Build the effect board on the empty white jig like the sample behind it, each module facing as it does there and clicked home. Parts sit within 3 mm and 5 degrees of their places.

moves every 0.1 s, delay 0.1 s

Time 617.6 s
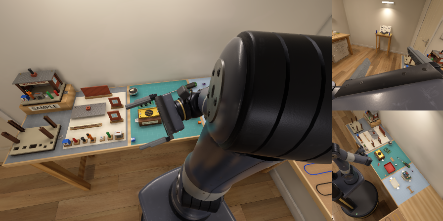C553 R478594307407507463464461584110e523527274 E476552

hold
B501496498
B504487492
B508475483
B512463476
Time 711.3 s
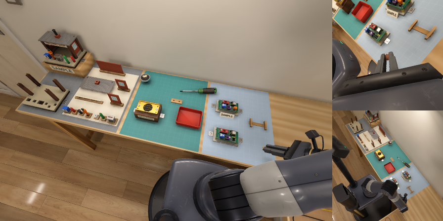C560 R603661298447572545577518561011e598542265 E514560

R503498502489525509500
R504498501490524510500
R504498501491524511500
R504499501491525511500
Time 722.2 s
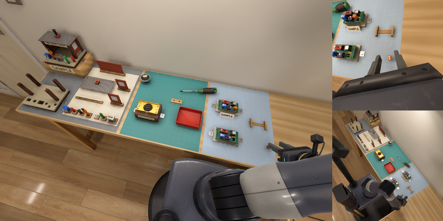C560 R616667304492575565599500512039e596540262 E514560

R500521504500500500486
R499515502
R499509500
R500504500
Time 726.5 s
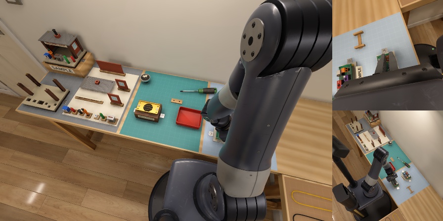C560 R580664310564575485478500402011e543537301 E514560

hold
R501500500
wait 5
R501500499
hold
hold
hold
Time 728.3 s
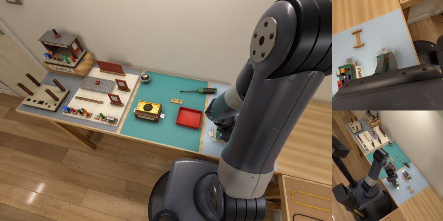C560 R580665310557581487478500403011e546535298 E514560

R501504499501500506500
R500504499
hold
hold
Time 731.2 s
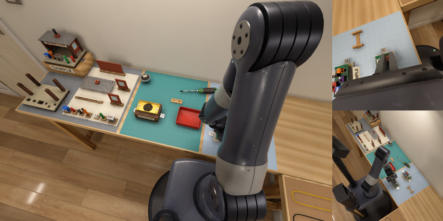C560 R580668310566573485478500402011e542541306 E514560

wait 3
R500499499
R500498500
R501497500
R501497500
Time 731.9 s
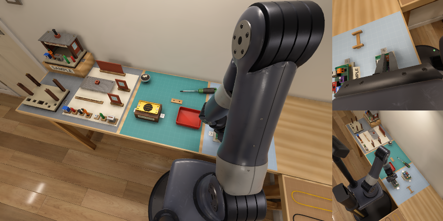C560 R580667310566573485478500402011e542540306 E514560

hold
R500499499
hold
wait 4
R501502499
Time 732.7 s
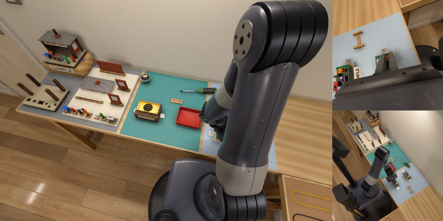C560 R580667310566573485478500402011e542540305 E514560

R501503499
R500503500
R500502500
hold
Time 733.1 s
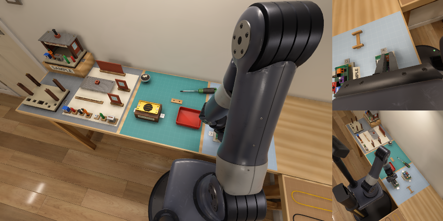C560 R580668310567573485478500402011e542541306 E514560

hold
R500500499500500500510
R500500499500500500505
hold
hold
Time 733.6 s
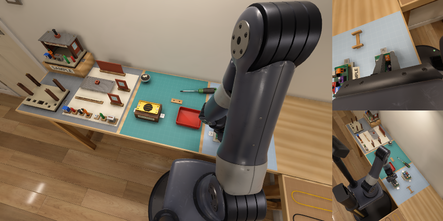C560 R580668310567573485478500402016e542541307 E514560

hold
hold
R501491500503500500500
R500481503507500501500
R497473514508499500500
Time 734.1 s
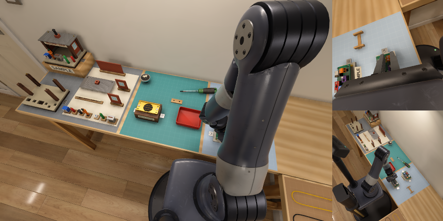C560 R580665310566574487478503402016e542540304 E514560

R495471529506499499540
R491479545501499498540
R489488556496499498540
R488495554494500500539
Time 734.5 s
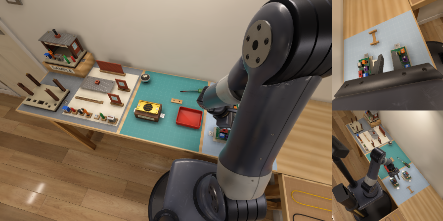C560 R577655326568573492480509402030e541534295 E514560

R490498546494501501500
R493500531496501501500
R496500520498501501500
R499499509
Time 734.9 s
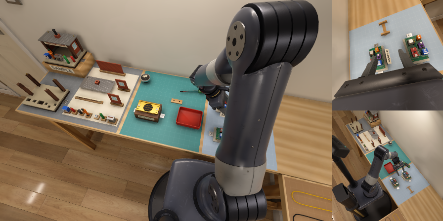C560 R573655343567573485478500402064e539540305 E514560

hold
R501500499500500500500
hold
hold
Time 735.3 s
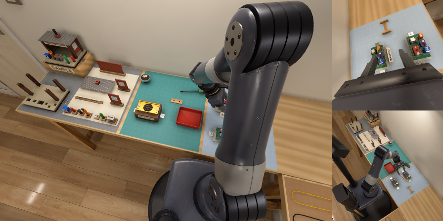C560 R573655345567573485478500403064e539541306 E514560

hold
hold
hold
hold
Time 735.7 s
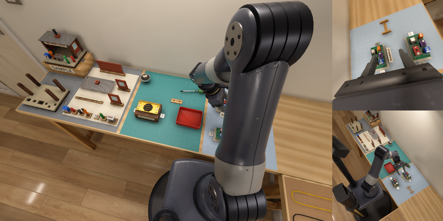C560 R573655345567573485478500403064e539541307 E514560

hold
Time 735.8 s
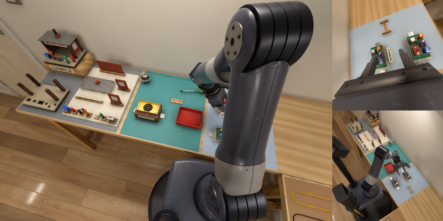C560 R573655345567573485478500403064e539541307 E514560

hold
hold
hold
hold
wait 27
done
